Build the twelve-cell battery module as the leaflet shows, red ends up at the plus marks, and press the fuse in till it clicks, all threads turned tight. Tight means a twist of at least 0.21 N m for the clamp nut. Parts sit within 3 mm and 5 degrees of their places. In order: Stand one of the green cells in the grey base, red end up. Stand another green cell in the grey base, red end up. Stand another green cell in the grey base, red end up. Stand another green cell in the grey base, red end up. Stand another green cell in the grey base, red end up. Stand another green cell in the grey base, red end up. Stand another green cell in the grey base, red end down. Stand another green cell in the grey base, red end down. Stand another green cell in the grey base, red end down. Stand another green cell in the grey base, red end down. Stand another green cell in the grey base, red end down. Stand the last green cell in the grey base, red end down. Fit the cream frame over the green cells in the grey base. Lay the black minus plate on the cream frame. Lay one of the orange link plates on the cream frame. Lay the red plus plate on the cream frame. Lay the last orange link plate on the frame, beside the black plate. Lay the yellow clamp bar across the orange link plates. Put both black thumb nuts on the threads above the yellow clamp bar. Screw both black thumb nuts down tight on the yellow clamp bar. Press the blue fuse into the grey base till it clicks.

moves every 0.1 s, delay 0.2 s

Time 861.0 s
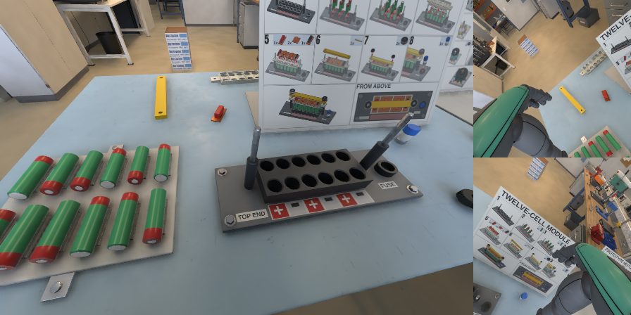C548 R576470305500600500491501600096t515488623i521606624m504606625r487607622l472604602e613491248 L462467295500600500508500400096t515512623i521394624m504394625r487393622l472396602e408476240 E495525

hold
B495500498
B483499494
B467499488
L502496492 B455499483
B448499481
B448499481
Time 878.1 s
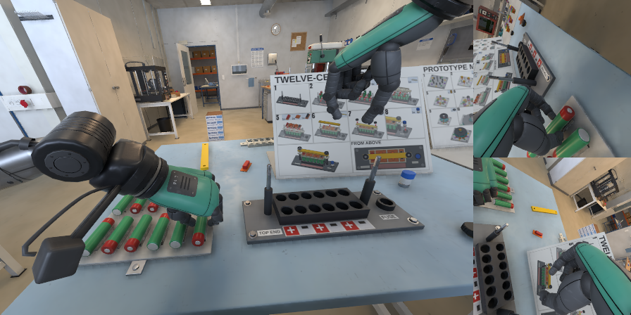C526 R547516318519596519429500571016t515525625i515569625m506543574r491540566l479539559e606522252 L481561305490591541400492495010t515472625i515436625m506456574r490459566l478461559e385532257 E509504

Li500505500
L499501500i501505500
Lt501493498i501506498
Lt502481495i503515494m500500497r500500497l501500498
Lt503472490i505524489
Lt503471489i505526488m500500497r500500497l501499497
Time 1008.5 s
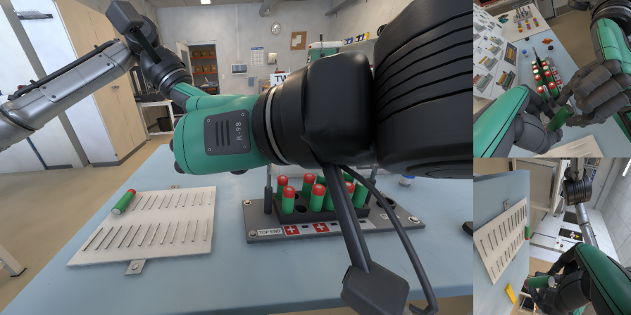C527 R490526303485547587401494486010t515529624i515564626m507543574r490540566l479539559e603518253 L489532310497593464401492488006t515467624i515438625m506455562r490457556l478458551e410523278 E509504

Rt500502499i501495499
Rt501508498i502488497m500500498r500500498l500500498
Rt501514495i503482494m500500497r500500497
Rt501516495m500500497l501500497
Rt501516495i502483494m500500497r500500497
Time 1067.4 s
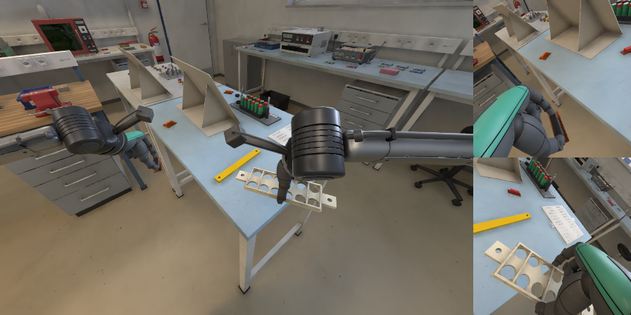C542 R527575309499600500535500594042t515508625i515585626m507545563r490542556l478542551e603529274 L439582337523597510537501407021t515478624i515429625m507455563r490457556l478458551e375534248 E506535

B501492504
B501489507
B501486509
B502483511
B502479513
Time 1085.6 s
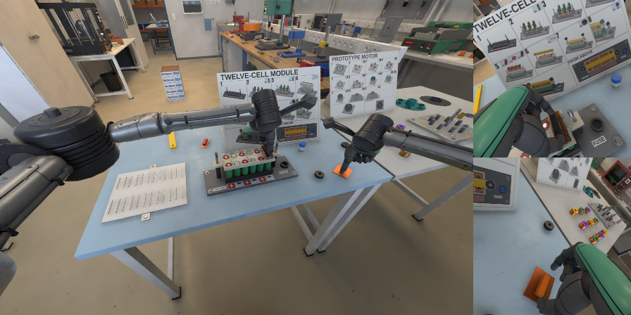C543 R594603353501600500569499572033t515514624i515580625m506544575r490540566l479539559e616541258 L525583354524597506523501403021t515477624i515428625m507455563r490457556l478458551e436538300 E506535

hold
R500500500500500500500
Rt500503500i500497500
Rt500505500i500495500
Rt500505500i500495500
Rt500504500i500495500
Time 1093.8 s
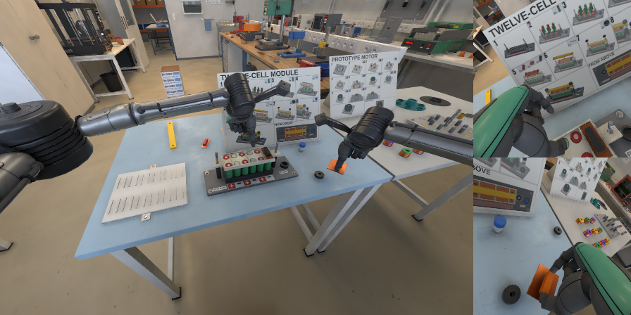C543 R581593346501600500558499581022t514522624i515571625m506545563r490542556l478542551e618538257 L509577362521598505520500402031t515485625i515421625m506457573r490460564l479461558e427534298 E506535

Lr500500501
R501500500 L501500500
L500500499
R499499499499500501500 L498499499
R484495495499495501500 L485499507500502504500
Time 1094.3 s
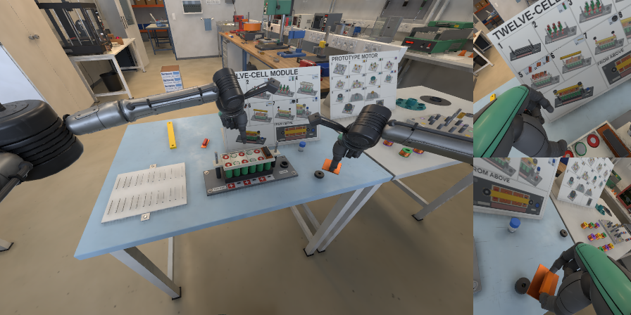C543 R576592345501600500554499584022t514522624i515571625m506545563r490542556l478542551e618536257 L504577364518598504518501402033t515486625i515420625m506456574r490460566l478461560e423534297 E506535

R466488491500489500500 L469500518499505508500
R454485491500485499500 L460503525499507510500
R451485493500485500500 L458505527499508510500
R451487496500484500500t502514498r500501500e487494517 L459508528499508511500e494497498
R452487498500484500500e485493519 L461509528500509512500e497497499
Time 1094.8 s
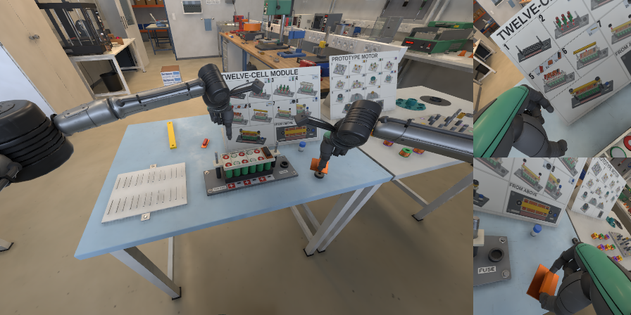C543 R561587341501600500539500592022t514522624i515571625m506545563r490542556l478542551e616535260 L491578372507600502510501400033t515486625i515420625m506456574r490460566l478461560e420533296 E506535

R452487498500484500500e483494520 L464511528500509512500e502500501
R452487498500484500500e481495520 L467517529500509513500
R451488500500484500500e478496521 L474524528501509513500
R451489503500484500500e476496521 L482530526502509512500
R452490508500484500500e472496522 L490529519502507509500
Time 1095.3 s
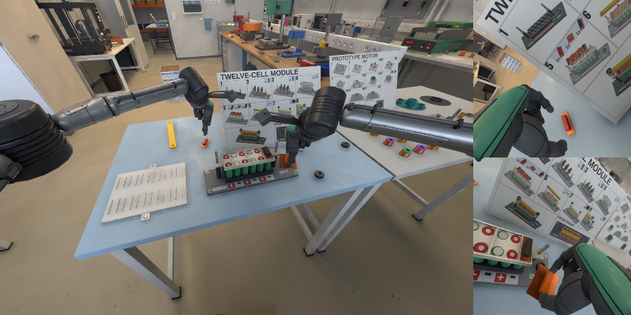C543 R535580340502600500510500599022t515521624i515571625m506545563r490543556l478542551e608532270 L470585387484599501493500400033t515486625i515420625m506456574r490460566l478461560e420533296 E506535

R453492511500484501500e472497520 L496524510501504505500
R455493514500485501500 L499514503
R458495516501486500500 L500505500
R468501513501489500500 L500500500501500500500
R480507508500493501500
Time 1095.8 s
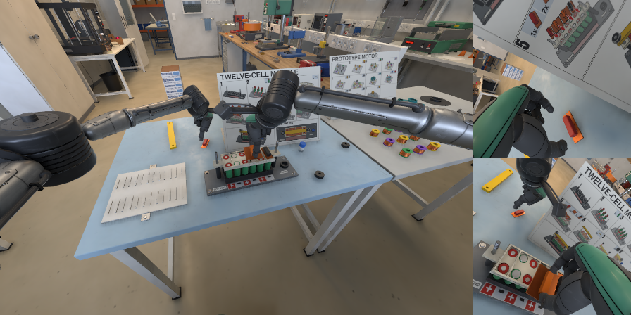C543 R509576345502600500481501598022t515521624i515571625m506545563r490543556l478542551e592531281 L465597394474596504484499401033t515486625i515420625m506456574r490460566l478461560e427538298 E506535

R492507504500497501500
R498503501
L501499499
hold
hold
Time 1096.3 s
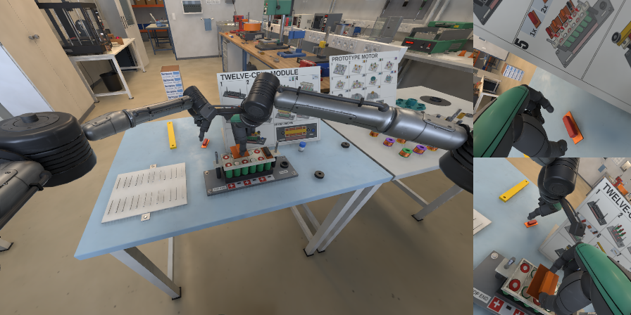C543 R501579348502600500472501596022t515521624i515571625m506545563r490543556l478542551e584532285 L465597394474596504484500401033t515486625i515420625m506456574r490460566l478461560e427539298 E506535

hold
R501500499
R501500499
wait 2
R501505500500499502500 L499506500
R501511500500498504500t500514497 L499512500
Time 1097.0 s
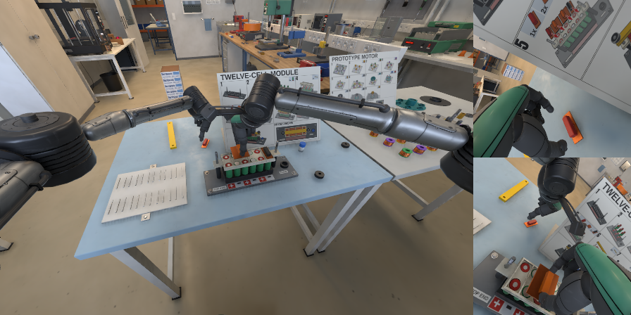C543 R502579348502600500472500596022t515521624i515571625m506545563r490543556l478542551e585533285 L466597394474596504484500401033t515486625i515420625m506456574r490460566l478461560e427539298 E506535

R501513499500498504500 L500515500
R501510500 L500514499500500499500
R501508500 L499512499
R500506500 L499509500
R500504499 L500506500
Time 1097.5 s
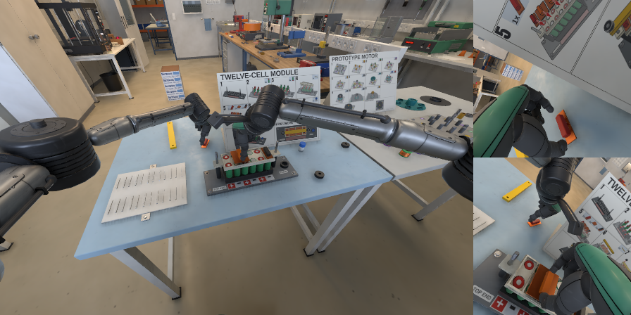C543 R502584348497600500470499595022t515522624i515571625m506545563r490543556l478542551e587536284 L465603394474597504484500401033t515486625i515420625m506456574r490460566l478461560e427541297 E506535

hold
R500501500500500501500
Lt500497500i500503500
R500501499500500500500 Lt500495500i500505500
Lt500495500
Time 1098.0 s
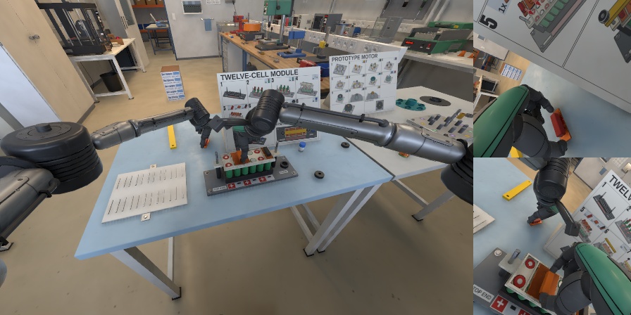C543 R502585348496600500470499595021t514522624i515571625m506545563r490543556l478542551e587537284 L465606394475597504484500401033t515486625i515420625m506456574r490460566l478461560e428543298 E506535

Lt500495500i500505500
Lt500496500i500505500
Lt500496500i500505500
Lt500499500i500501500
Lt500494499i500506499m500500499r500500499l501500499
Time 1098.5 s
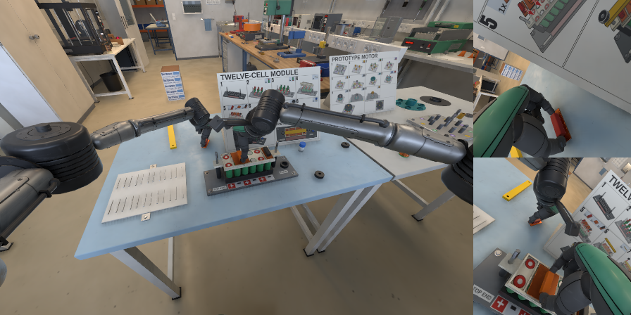C543 R502585348496600500470499595021t514522624i515571625m506545563r490543556l478542551e587537284 L465606394475597504484500401023t515480625i515427626m506456574r490460566l478461560e428543298 E506535

Lt501489498i501511498m500500497r500500497l501500497
Lt501485497i501515497
Lt501486497m500500497r500500497l501500497
Lt501484497i502515497m500500497r500500497l501500497
Lm500500497
Lm500500497r500500497l500500498
Lm500500497r500500497l500500498
R500501500
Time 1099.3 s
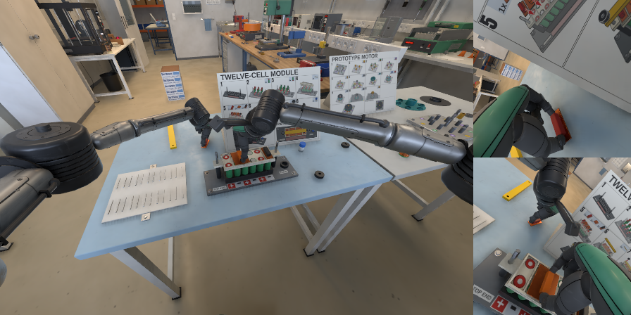C543 R502585348496600500470499595021t514522624i515571625m506545563r490543556l478542551e587537284 L465606394475597504484500401021t515478625i515428626m506456569r490460561l480461555e428543298 E506535

R499500500500501500500e499496501 Li501516496m500500497r500499498l500499498
R499499500499502500500
R499498501499502501500
R499497501 Lm500499498r499499499l500499499
R500500500
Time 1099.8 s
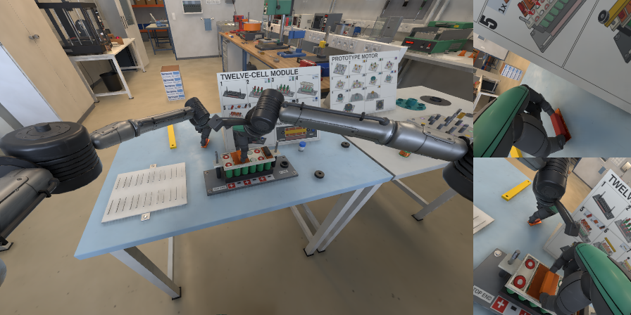C543 R502585348496600500471499596021t514522624i515571625m506545563r490543556l478542551e587536284 L465605394475597504484500401021t515478625i515428625m506456564r491459558l479460552e428543297 E506535

R500504500
R500504500 Lr500499499l500499499
hold
hold
Rt501507499i501493499
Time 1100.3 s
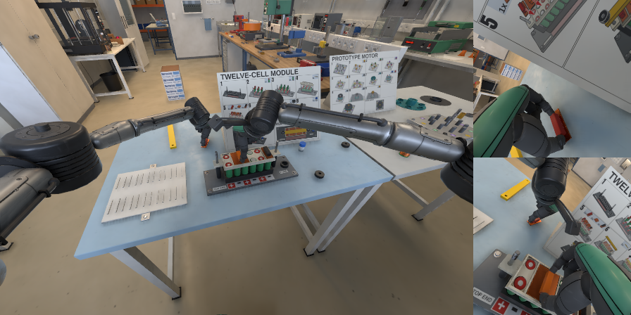C543 R502586349496600499472499596021t514522624i515571625m506545563r490543556l478542551e587537284 L465605394475597504484500401021t515478625i514428625m506455563r490458557l478459551e428543297 E506535

Rt500499500i500499500
Ri500501500
Rt500499500i500501500
Rt500498500i500502500
Rt500497500i500503500 Lt500485496r500499500
Rt500494500i500507500m500499504r500498503l501498502
Rt501495500i500505500m500499507r500497504l501498503
Rm500498507r500498507l500498506
Rm500500506
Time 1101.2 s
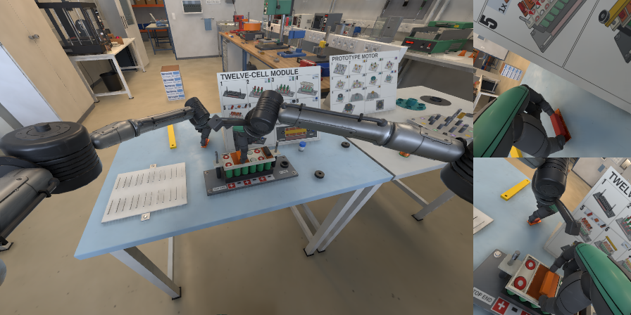C543 R502586349496600500472499596029t514517624i515577625m506544564r490542557l478541552e587537284 L465605394475597504484500401021t515478624i514429625m506455563r490457556l478458551e428543297 E506535

Rm500500504r500500504l500499503
Rm500501503l501500502
Rr500500502l501500502
hold
hold
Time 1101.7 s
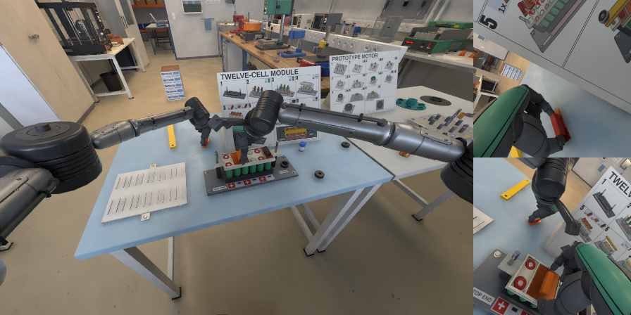C543 R502586349496600500472499596033t515514624i515579625m506544574r490540565l479539559e587537284 L465605394475597504484500401021t514478624i514429625m506455563r490457556l478458551e428543297 E506535

R503488499 L501488498
R509477498 L503476495500499500500
R523473497 L507467488500497500500
R537476496 L512464479500495500500e489480498
R546480495 L517464471500493500500
R551485495e533493476 L519467466499491501500
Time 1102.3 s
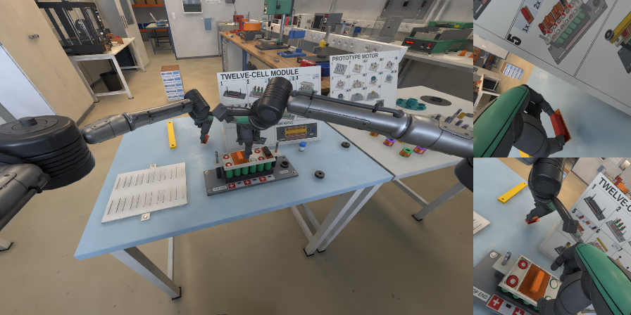C543 R506578348496600500472499596033t515514624i515579625m506544574r490540566l479539559e591534282 L467597392475597504486500401021t514478624i514429625m506455563r490457556l478458551e425539297 E506535

R552490495 L521472462499490501500
R552493495 L523475460499490500500
R551497495 L523478459499490500500
R548499495 L524479458499490501500
R538501496 L524479458499489501500e512487503
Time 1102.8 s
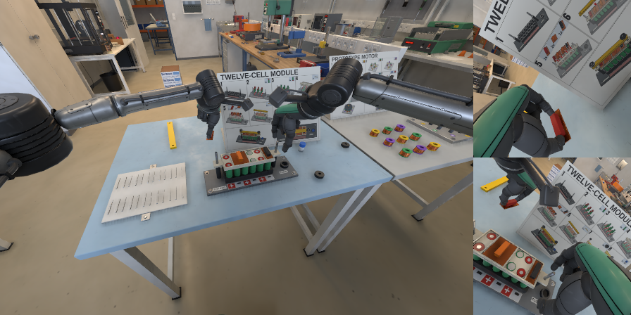C543 R533571346495600500472499596033t515514624i515579625m506544574r490540566l479539559e609532268 L477581374474597501502501400021t514478624i514429625m506455563r490457556l478458551e421531296 E506535

R527501498 L524481459499489501500e514487503
R514501499 L522491462499490500500
L518503467499492500500
R499500500500501499500 L511514478499495501500
R499500500 L505519490
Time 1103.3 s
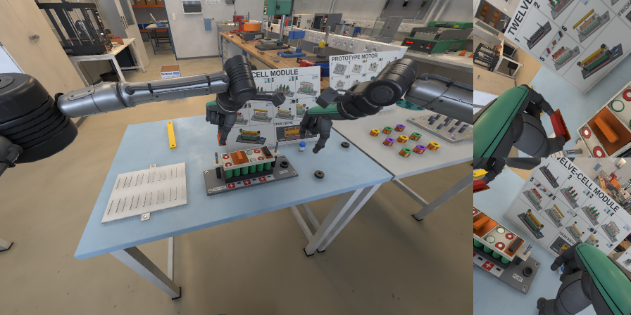C543 R551571345495600499472499596033t515514624i515579625m506544574r490540566l479539559e617533258 L489571352474597496521501402021t514478624i514429625m506455563r490457556l478458551e426525298 E506535

L502513497499499500500
hold
L500500500
hold
hold
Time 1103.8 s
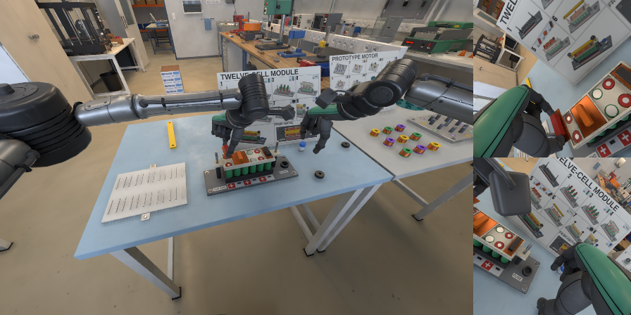C543 R551571344496600499473499596033t515514624i515579625m506544574r490540566l479539559e617533258 L493577346474596494526501403021t514478624i514429625m506455563r490457556l478458551e429528298 E506535

hold
L500507499
L499514499
L499516499500500499500
L500513499
L500510499
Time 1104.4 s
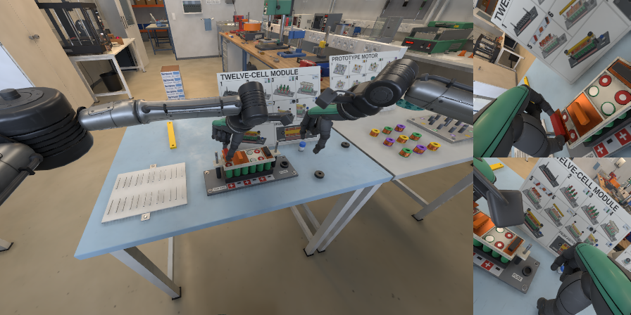C543 R551571345496600499473499596033t515514624i515579625m506544574r490540566l479539559e617533258 L492581346474596493525500403021t514478624i514429625m506455563r490457556l478458551e429530298 E506535

L500507500e500500500
L500504500
hold
hold
Lt500489498i502512498
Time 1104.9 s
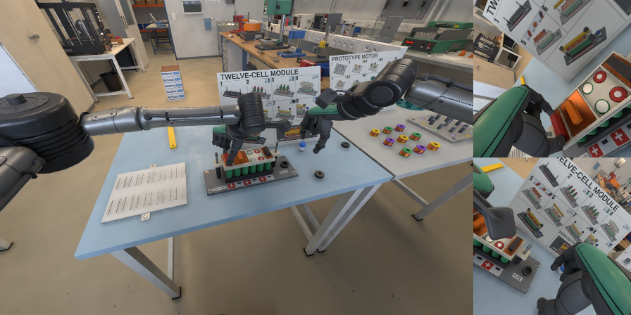C543 R551571345496600499473499596033t515514624i515579625m506544574r490540566l479539559e617533258 L492586345475597494526500403021t514478624i514429625m506455563r490457556l478458551e429532298 E506535

Lt500496499i501504499
Lt500501500i500499500
Lt500501500i500499500
Lt500502500i500498500
Lt500502500i500498500
Lt500506500i500494500m500500502r500501501l500501501
Lt501508500i500492500m500501506r500500503
Lt501509500i500492500r500501504l500501504
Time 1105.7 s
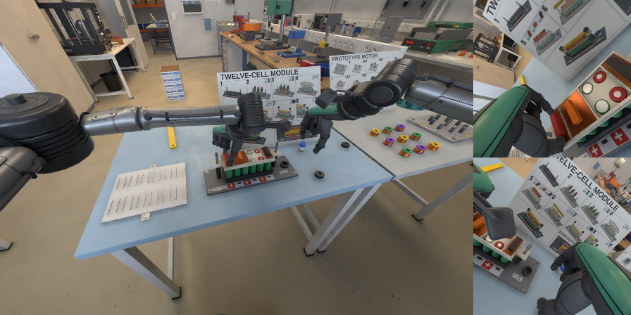C543 R551571345496600499473499596033t515514624i515579625m506544574r490540566l479539559e617533258 L493586345475597494525500403024t514480624i515426625m506455563r490457556l478458551e429532298 E506535

Lt501503500i501496500m500500506r500502507l501501504
Li500501500m500500506l501501506
Lt500498500i500502500m500500505r500501504
Lr500500502l500501504
Lr500500502l500500502
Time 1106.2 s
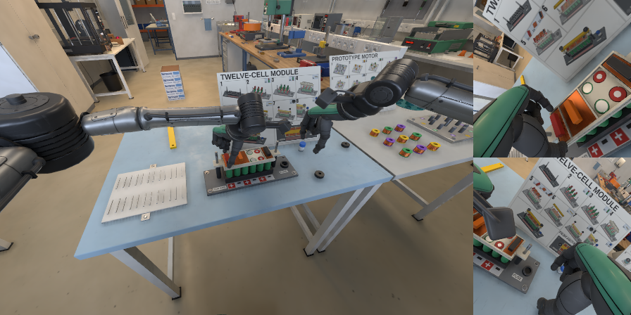C543 R551571345496600499473499596033t515514624i515579625m506544574r490540566l479539559e617533258 L492586345475597494525500403035t515488624i515418625m506456571r490460563l479460556e429532298 E506535

Lm500500501
R500498500 L500497500
R500489500 L500488500
R499480500e499489501 L500478500
R499477499e499489501 L500474499
R499479499 L500476499
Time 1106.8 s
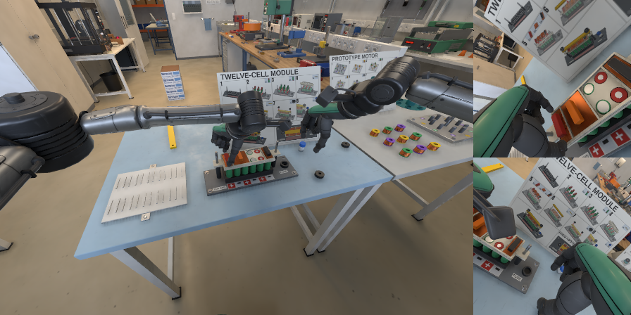C543 R551570345496600499473499596033t515514624i515579625m506544574r490540566l479539559e617533258 L492583345475597494526500403033t515486624i515420625m506456574r490460566l479461559e429531298 E506535

R500488499 L500486500
R500495500
L500499500
hold
hold
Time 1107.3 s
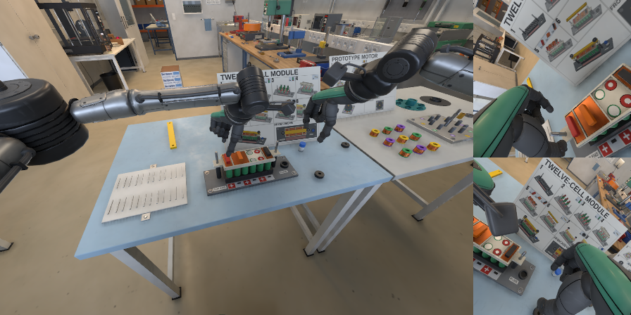C543 R551562344496600500473499596033t515514624i515579625m506544574r490540566l479539559e617529259 L493575346475597494525500403033t515486624i515420625m506456574r490460566l479461559e429527298 E506535

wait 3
L500500500
hold
R499499499
hold
Ri500502500
R500500500t500494501i500508501
Rt500485501i500517501
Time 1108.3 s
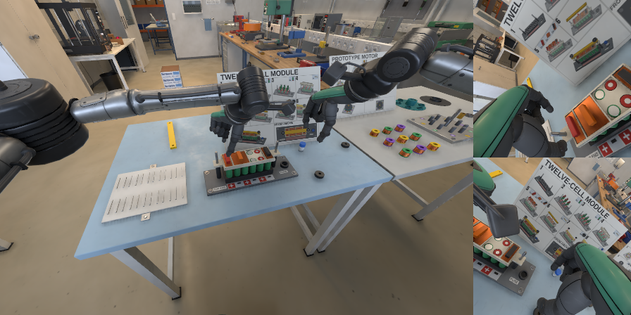C543 R551561344496600500473499596033t515514624i515579625m506544574r490540566l479539559e617529259 L493574345475597494525500403033t515486624i515420625m506456574r490460566l479461559e429527298 E506535

Rt500478499i500520499
Rt501481498i501517497
hold
Rt500495499
hold
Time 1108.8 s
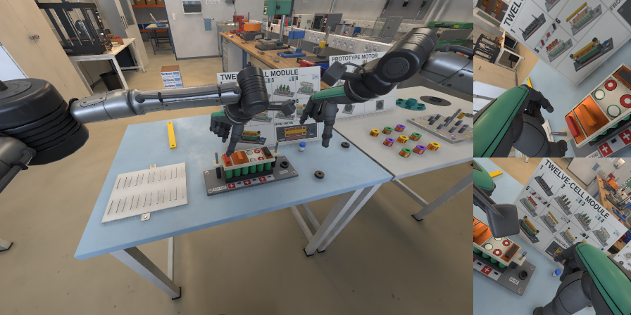C543 R551561344496600499473499596068t515490624i515603624m506544574r490540566l479539559e617529259 L493574345475597494525500403033t515486624i515420625m506456574r490460566l479461559e429527298 E506535

hold
B500502500
B499506500
B497513499
B495520499
B494526499
